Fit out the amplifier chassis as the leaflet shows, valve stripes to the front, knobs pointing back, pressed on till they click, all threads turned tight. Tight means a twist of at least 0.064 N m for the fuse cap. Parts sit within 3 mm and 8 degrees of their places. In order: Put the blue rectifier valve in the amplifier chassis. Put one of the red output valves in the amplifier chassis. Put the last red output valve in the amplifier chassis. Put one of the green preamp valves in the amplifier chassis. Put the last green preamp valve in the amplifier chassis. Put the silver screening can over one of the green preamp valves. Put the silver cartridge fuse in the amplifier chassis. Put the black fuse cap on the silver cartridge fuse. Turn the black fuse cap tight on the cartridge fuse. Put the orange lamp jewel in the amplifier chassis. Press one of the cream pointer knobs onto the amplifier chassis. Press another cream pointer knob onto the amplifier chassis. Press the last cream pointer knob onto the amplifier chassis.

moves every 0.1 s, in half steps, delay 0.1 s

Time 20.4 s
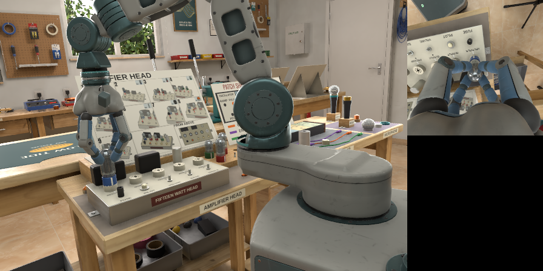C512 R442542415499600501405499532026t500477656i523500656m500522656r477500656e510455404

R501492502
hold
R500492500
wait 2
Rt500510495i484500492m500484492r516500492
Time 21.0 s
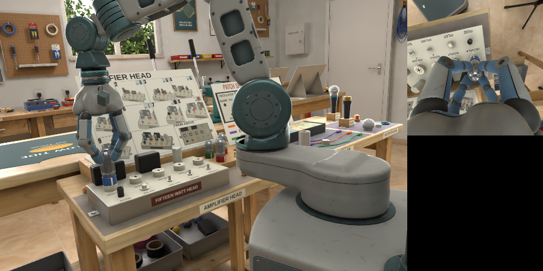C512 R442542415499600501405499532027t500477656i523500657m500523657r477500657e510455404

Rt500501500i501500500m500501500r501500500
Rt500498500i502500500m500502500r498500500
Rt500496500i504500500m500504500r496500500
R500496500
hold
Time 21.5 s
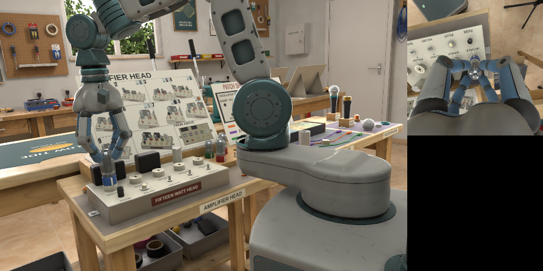C512 R441541415499600501405499532035t500473657i527500657m500526657r473500657e510454404

Rt500499500i502500500m500503500r497500500
Rt500498500i502500500
Rr498500500
Rt500498501i502500501m500502501
R501488502
R505468504r499500500
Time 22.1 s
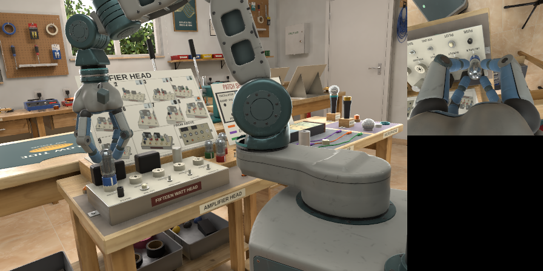C512 R442540415499600501405499532041t500470657i530500657m500530657r470500657e511454404

R519454515500496500500
R538450535500494500500
R556460552500492500500
R571482565499488498500
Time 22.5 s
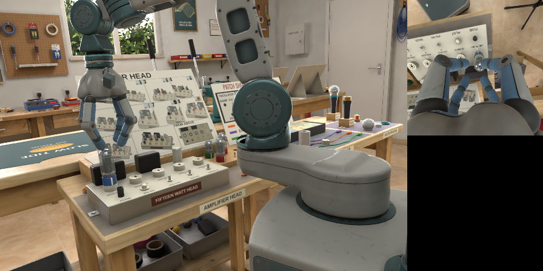C512 R447531420499600501404498529042t500470657i531500658m500531658r470500657e519453405

R579502572499486498500
R580514574499488498500
R580520574500488500500
R579522572502488499500
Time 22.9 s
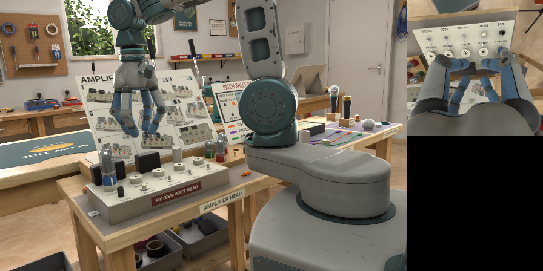C512 R463532435499600500402499520042t500470657i531500658m500531658r470500657e531452409

R580520574502488499500
R579520572499488498500
R579520572499488498500
R581522571502486499500
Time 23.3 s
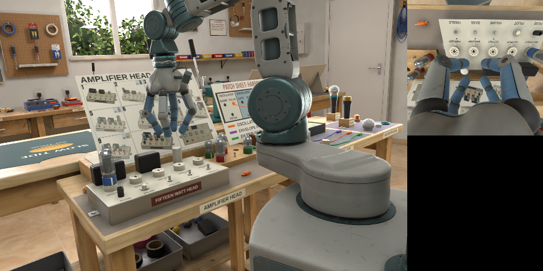C512 R481536451499600500401500511042t500470657i531500658m500531658r470500657e540452413

R580522574502486499500
R580522574500488500500
R576522569500490500500
R570522563502490499500
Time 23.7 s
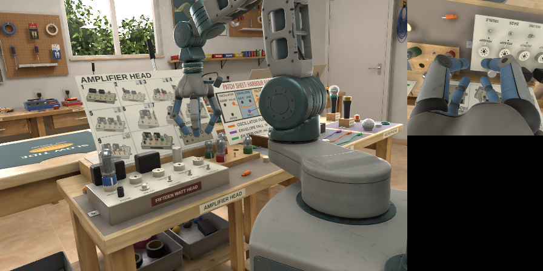C512 R498541466499600499400499501042t500470657i531500658m500531658r470500657e546452418

R559522553502490499500
R545522540502492499500
R528526524
R512534510
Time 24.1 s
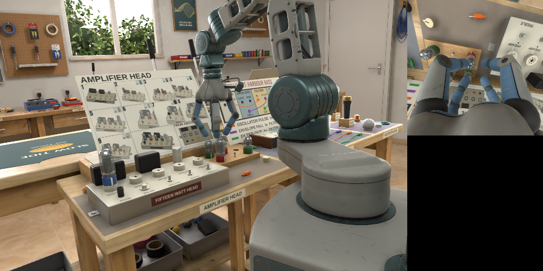C512 R509546477500600500400500495042t500470658i531500658m500531658r470500657e548453423

R502538504
R500534500500500500500
R500524500
R500510500
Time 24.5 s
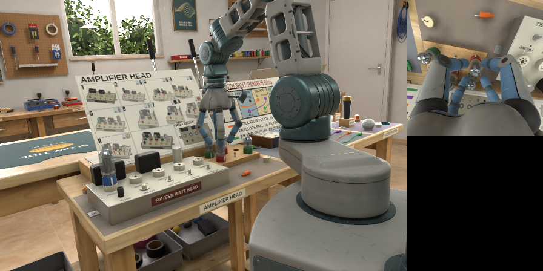C512 R510554477500600500400500494042t500470658i531500658m500531658r470500657e546454426

hold
hold
hold
hold
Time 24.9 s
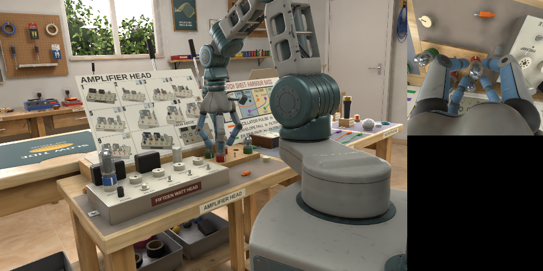C512 R510554478500600500400500494042t500470658i531500658m500531658r470500657e546454426

Rt500505500i494500500m500494500r504500500
hold
Rt500505500i494500500m500494500r504500501
Rt500505500i494500500m500494500r504500501
Rt500505500i494500500m500494500r505500500
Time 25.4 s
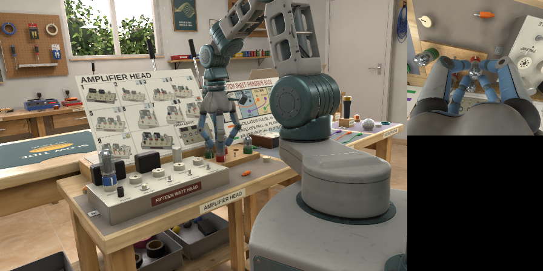C512 R510554477500600500400500494029t500476658i524500658m500524658r474500658e546454426

Rt500505500i494500500m500494500r506500500
Rt500500499i499500499m500499499r506500499
R500502500t500504498i493500497m500493497r505500498
Rt500509496i486500493m500486493r511500494
Rt500510496i484500493m500484493r513500494
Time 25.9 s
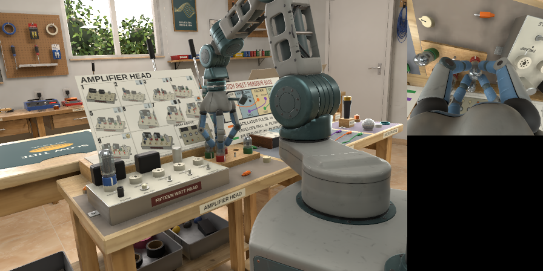C512 R510554477500600500400500494026t500477658i522500658m500522658r478500658e546454426

R500492500m500485493r513500494
R500476500
R495460496e514496488
R485450488
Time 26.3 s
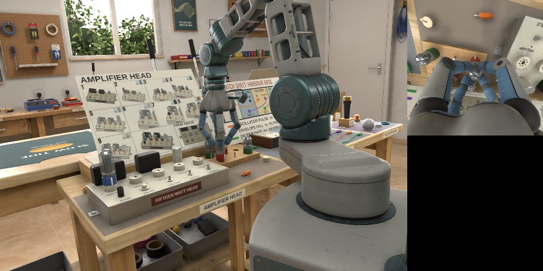C512 R510551477500600500400500494024t500478657i522500658m500521658r478500657e547453424

R469448471500502500500t500510496i484500493m500485493r513500494
R446450451499506498500
R431456436499506498500t500511495i482500491m500483491r515500492
R426462430500506500500t500512494i481500490m500481490r517500491
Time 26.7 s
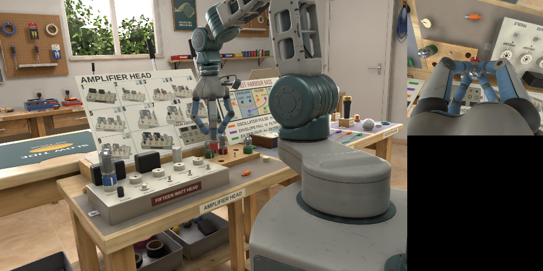C512 R501540470500600500400500497024t500478657i521500658m500521658r478500657e547452418

R422470427500506500500i480500489m500480490r518500491
R422476426498506501500
R420480426498506501500i480500490
R422480426498506501500
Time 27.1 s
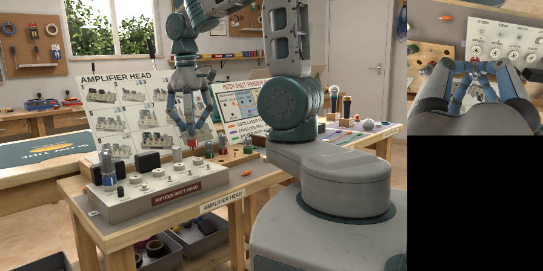C512 R485534454500600500400500502024t500478657i521500658m500521658r478500657e541452412

R421484424500508500500
R419488425500508500500
R422494426498506501500
R423500429498506501500
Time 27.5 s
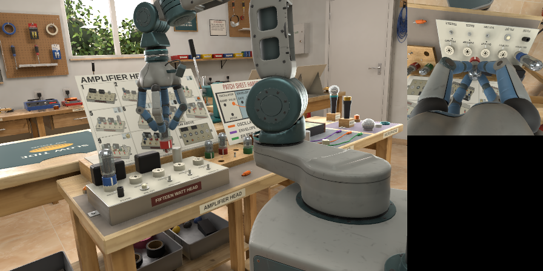C512 R468531438500600501400500507024t500478657i521500658m500521658r478500657e532452409

R434514437500506500500
R448528450500504500500
R467536470
R487534488
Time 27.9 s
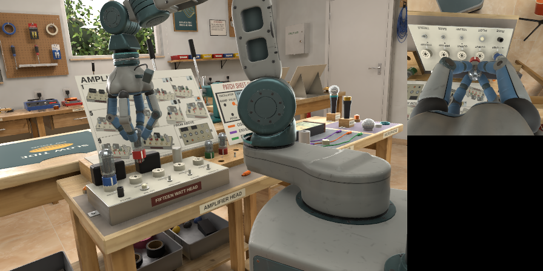C512 R455535425501600500401501511024t500478657i521500658m500521658r478500657e522453407

R499524498
hold
R500502500t500508497i485500494m501486494r512500495
Ri485500493m501486494
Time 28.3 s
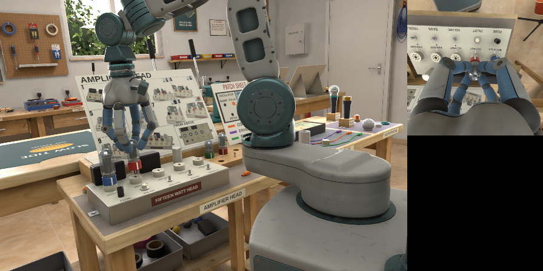C512 R454539425500600500401500511024t500478657i521500658m500521658r478500657e521453407

Rm501486494
Rm501485493
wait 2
R500508500500502500500m501485493
R498514501500504500500m501485493
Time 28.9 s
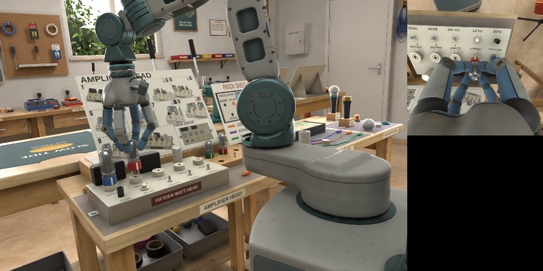C512 R454540425500600500401500511024t500478657i521500658m500521658r478500657e521453407

R498518501m501485493
R500516500m501485493
R500510500m501485493
Rm501485493
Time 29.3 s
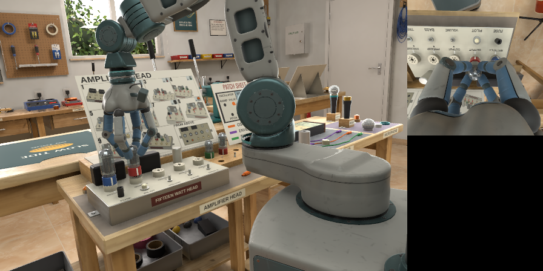C512 R454543425500600500401500513024t500478657i521500658m500521658r478500657e519453407

Rm501485493
Rm501485493
Rt500511496i482500491m501483492r515500493
R500510500t500515493i476500487m501476487r522500489
R500520500i475500486m501475487r522500488
R500524500m501475487r522500488
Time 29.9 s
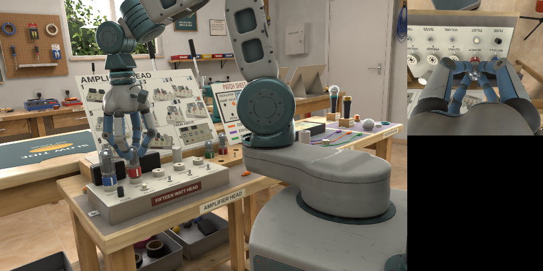C512 R454544425500600500401500513023t500478657i521500658m500521658r478500657e519453408

R501528502t500517491i472500484m501473484r525500486
R501528502t500520490i470500482m500470482r528500484
R501524502t500522488i467500479m500467479r531500481
R501516502
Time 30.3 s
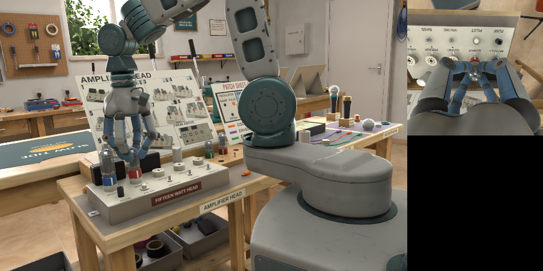C512 R454545424499600500401499513023t500479657i521500657m500521657r479500657e519453408

R501506502
R501498502t500521489
R501494502
R499492503
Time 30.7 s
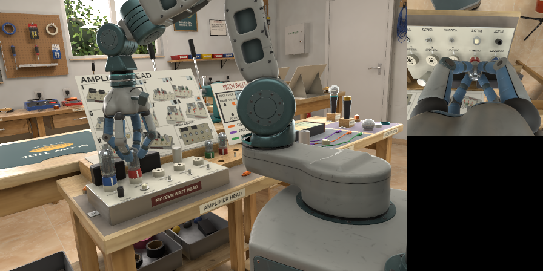C512 R454544424500600500401500512023t500479657i521500658m500521657r479500657e519453407

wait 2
Rt500517492i474500486m500475486r524500487
Rt500506497i491500496m500491496r508500496
Rt500499500i501500500m500501500r499500500
Rt500497500i503500500m500503500r497500500
Rt500495500i504500500m500505500r495500500
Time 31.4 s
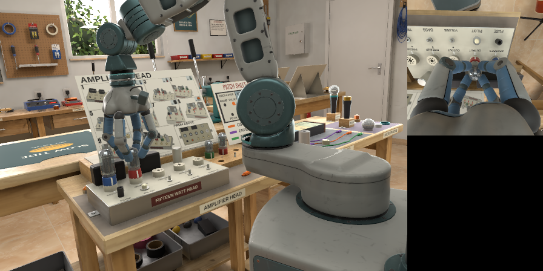C512 R454544425500600500401500513028t500476657i524500659m500523658r477500657e519453407

R500496500t500493500i508500499m500509500r492500500
Rt500493500i508500499m500507500r494500501
Rt500497500i504500499r497500500
Rr499500500
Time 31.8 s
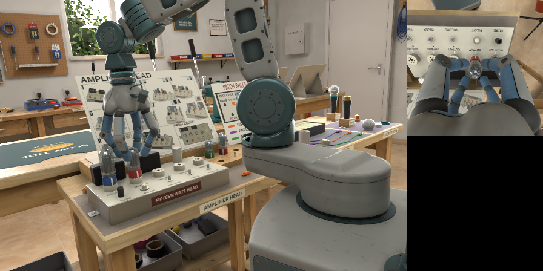C512 R454543425500600500401500513043t500469657i531500657m500531658r470500657e520453407

Rt500501500i499500500
R501496502
R504478503500502500500
R507458510
R522448529500504500500
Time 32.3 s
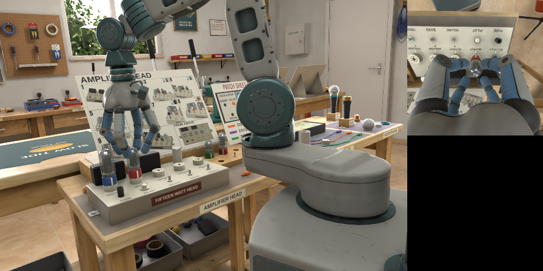C512 R455539426500600500401500513042t500469657i531500658m500531658r470500657e521453407

R540452552500506500500
R556470570500510500500e547498521
R566490581500512500500
R569506586500512500500
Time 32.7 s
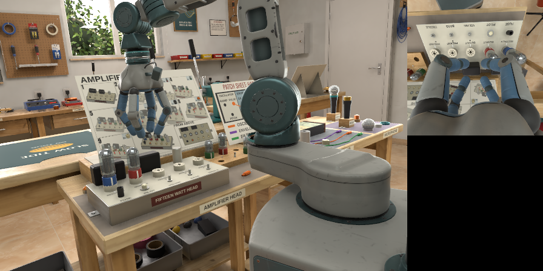C512 R466532439500600500402500520042t500469657i531500658m500531658r470500657e530452411

R569516586499512498500
R568520584499512498500
R569518586500512500500
R571518585502512499500
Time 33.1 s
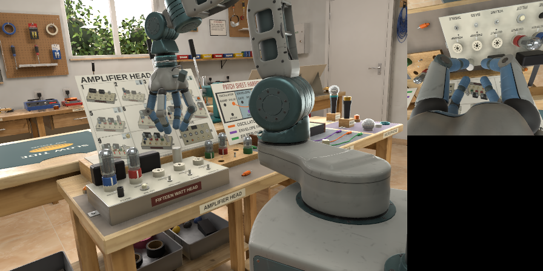C512 R480536458500600499404500529042t500469657i531500658m500531658r470500657e536452416

R570518583502512499500
R568518584500512500500
R569518586500512500500
R569518586502512499500
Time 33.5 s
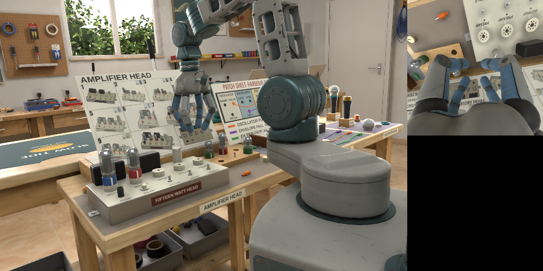C512 R495539476500600499407500537042t500469657i531500658m500531658r470500657e539453424

R567518583503512501500
R562520578503512501500
R557520572502510499500
R544520556502508499500
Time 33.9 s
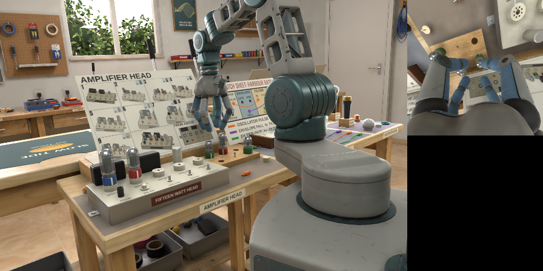C512 R508544493500600499410500544042t500469657i531500658m500531658r470500657e541456433

R531522538502506499500
R517530520
R506538508
R501536502
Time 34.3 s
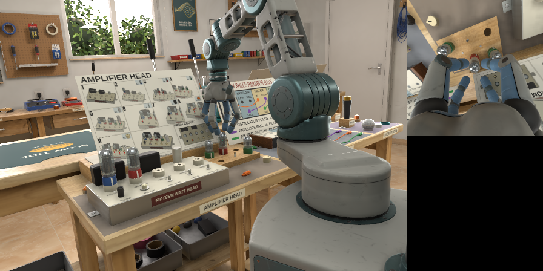C512 R513550499500600500411500546042t500469657i531500658m500531658r470500657e541458438

R499530498
R499518498
hold
R500500500
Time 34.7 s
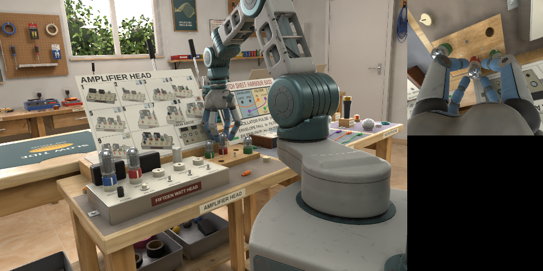C512 R513554498500600500411500547042t500469657i531500658m500531658r470500657e541459439

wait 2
Rt500505500i495500500m500494500r505500500
hold
Rt500505500i495500500m500494500r505500500
Rt500505500i495500500m500494500r505500500
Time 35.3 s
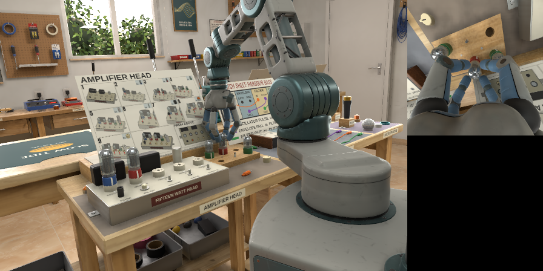C512 R513554498500600500411500547032t500474657i526500658m500525658r474500657e541459439

Rt500505500i495500500m500494500r505500500
Rt500505500i495500500m500494500r505500500
Rt500501500i499500500m500498499r501500500
Rt500505497i492500496m500491495r507500496
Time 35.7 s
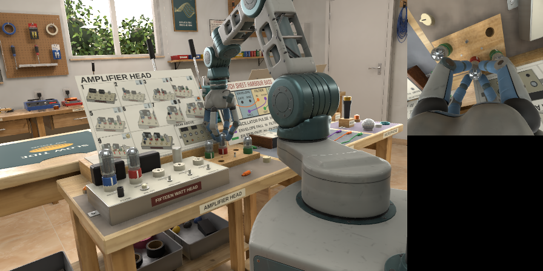C512 R513554498500600500411500547026t500477658i524500658m500522659r477500658e541459439

Rt500510495i485500493m500484492r514500493
Rt500513494i481500490m500480490r518500491
R500492500
R500476500
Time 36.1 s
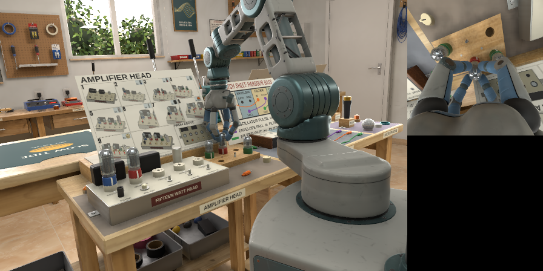C512 R513554498500600500411500547024t500478657i522500657m500521658r479500657e541459439

R499460498
R497448495
R487438484498494501500
R475432464498488501500
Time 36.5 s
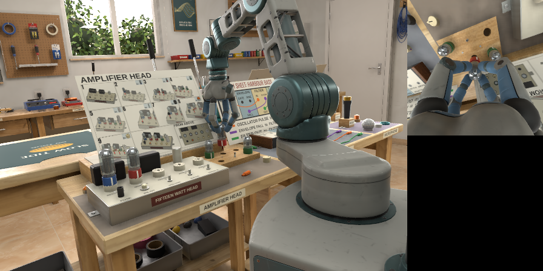C512 R512543497500600500411500545024t500478657i522500657m500521658r479500657e542457435

R460436444500484500500
R448448430500478500500
R442464422499474498500e501490454
R439476416499474498500
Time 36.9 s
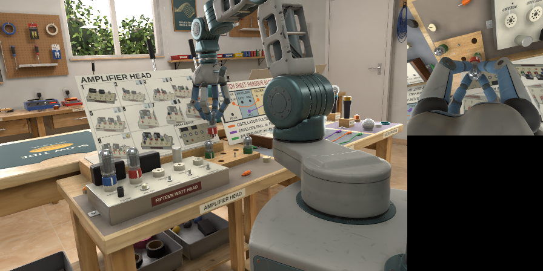C512 R501532483500600501405500531024t500478657i522500657m500521658r479500657e542453425

R440486414497474499500
R438494413498472501500
R438498415498472501500
R438500415498472501500
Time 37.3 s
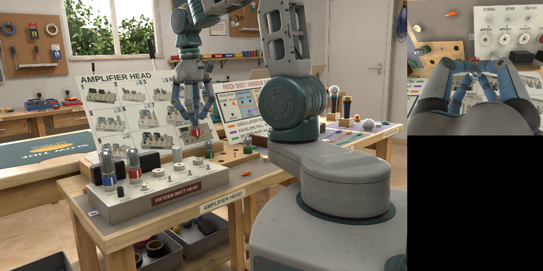C512 R489530465500600500401500511024t500478657i522500657m500521658r479500657e541452417

R438504415500474500500
R437506416500474500500
R439508416498474501500
R444512421497474499500
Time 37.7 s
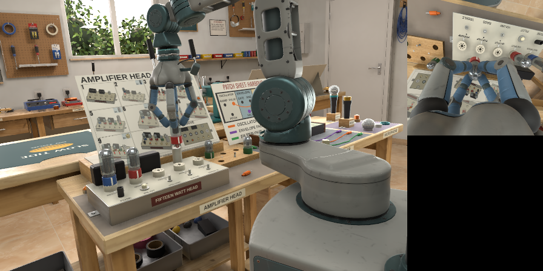C512 R475531446500600500400500492024t500478657i522500657m500521658r479500657e537452412

R452518432500478500500
R462524448500484500500
R476526467498490501500
R491528487
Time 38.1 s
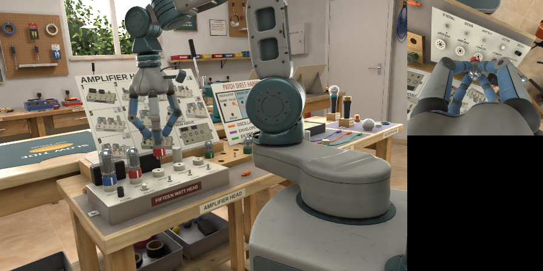C512 R467536435501600500402501479024t500478657i522500657m500521658r479500657e532452410

R499522498
hold
hold
hold
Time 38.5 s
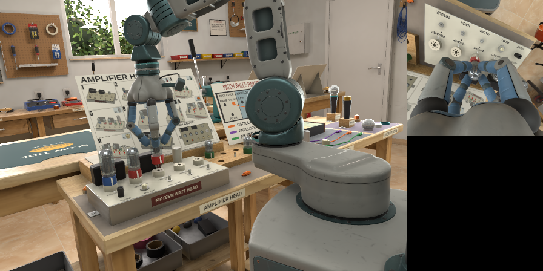C512 R467539434500600500402500479024t500478657i522500657m500521658r479500657e532452410

hold
R500500500
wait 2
R499508498500498500500
R497514499
R497518499
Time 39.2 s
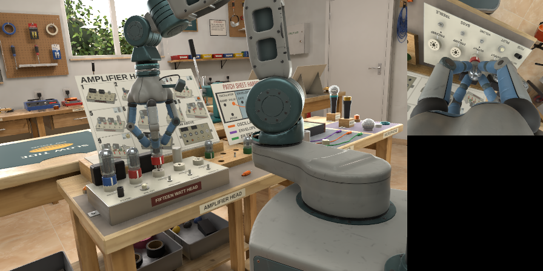C512 R467541434500600500402500478024t500478657i522500657m500521658r479500657e531452411

R500518500
R500512500
hold
hold
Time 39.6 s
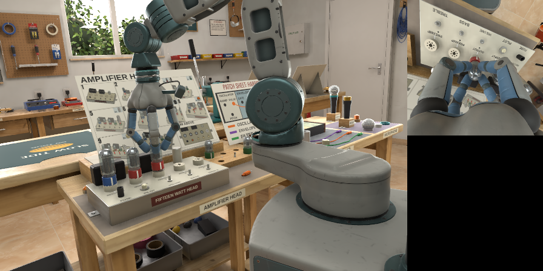C512 R467543434500600500402500478024t500478657i522500657m500521658r479500657e530452411

hold
R500510500t500517491i474500486m500473485r525500486
R500520500t500521488i469500481m500469480r529500482
R500522500m500468480r530500482
R502528499
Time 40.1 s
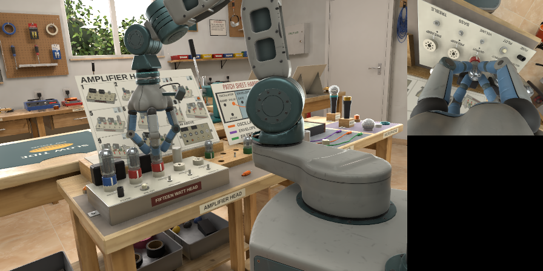C512 R467544434499600500402499478023t500479656i521500657m500521657r480500656e529452411

hold
hold
R500516500
R500506500
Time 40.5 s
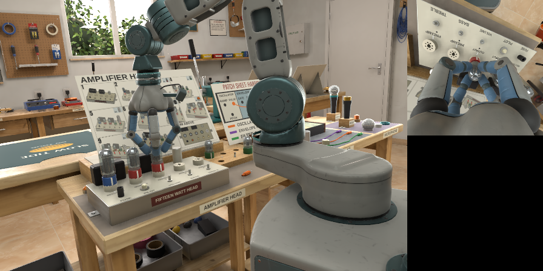C512 R467545434499600500402499478023t500479656i521500657m500520657r480500656e530452411

R500498500
R500492500
hold
hold
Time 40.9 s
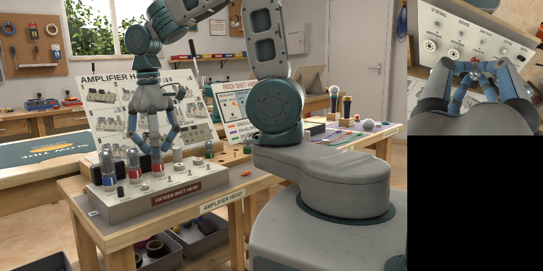C512 R467544434500600500402500478023t500478656i522500657m500521657r479500657e530453411

Rt500516492i476500487m500475486r523500487
R500492500t500505498i491500496m500491496r508500496
Rt500499500i501500500m500501500r499500500
Rt500497500i503500500m500503500r497500500
R498494501t500496500i504500500m500505500r495500500
Rt500493500i507500500m500509500r492500500
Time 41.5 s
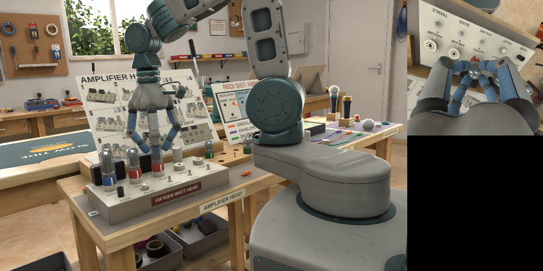C512 R467543434500600500402500478030t500474657i525500657m500524657r476500657e530452411

Rt500494500i505500500m500507500r494500500
Rt500497500m500504500
hold
hold
R502496499r499500501
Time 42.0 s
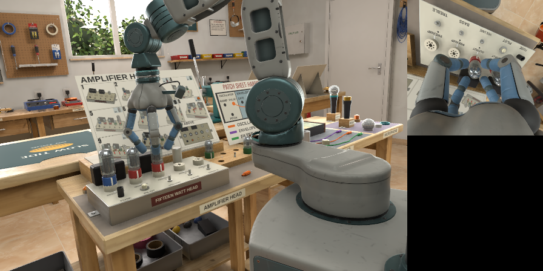C512 R467543434500600500402500478042t500469657i530500658m500530658r470500657e530452411

R504478503
R509460509500498500500
R526452525500494500500
R545454540500490500500
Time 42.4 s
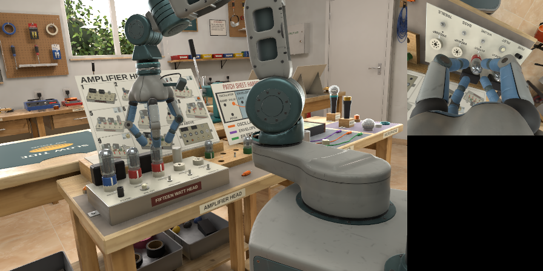C512 R469536437500600500403500476042t500469657i530500658m500530658r469500658e534452410

R563472558500484500500
R575494567500482500500
R579512572499482498500
R579520572499482498500
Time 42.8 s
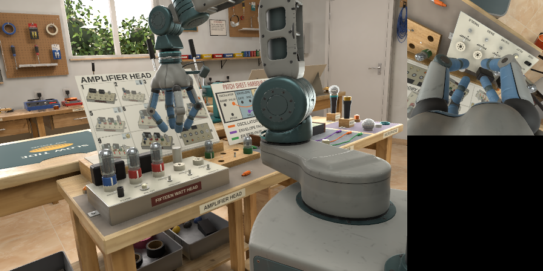C512 R484534450500600500406499465042t500469657i530500658m500530658r469500658e543452412

R579522572502482499500
R579522572502482499500
R578522570502480499500
R577524571500480500500
